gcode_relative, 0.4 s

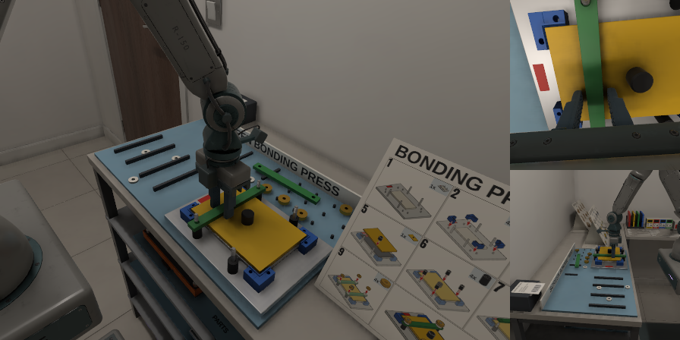R 442 -94 885, 0 0 -100, -3 -100 0, 33. Base. Camera 121 -455 1323, 62 54 -58, 69 -72 7

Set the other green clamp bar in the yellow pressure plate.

G91 G1 X1.6 Y-0.1 Z5.7 A0.0 B-0.1 C-0.7 S33.1
